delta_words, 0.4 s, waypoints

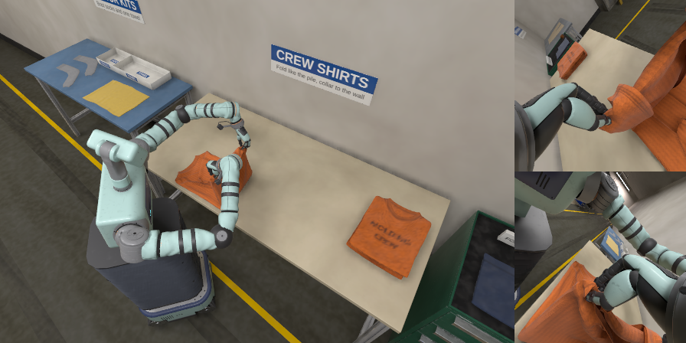R -240 1053 857, -15 98 12, -74 -19 64, 2, tips 13 22 104, 18 37 104, 3 37 105. L -106 1053 1034, -15 98 11, -80 -19 58, 0, tips 12 -32 105, 18 -44 106, 6 -44 106. Base. Camera 1317, -2 77 64, 100 3 0

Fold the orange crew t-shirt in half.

R right 25 near 18 tipaway 0 close 2t503530488i497482489m502491495 L right 25 near 17 tipaway 0t505467483i498521488m499512493 B480521499
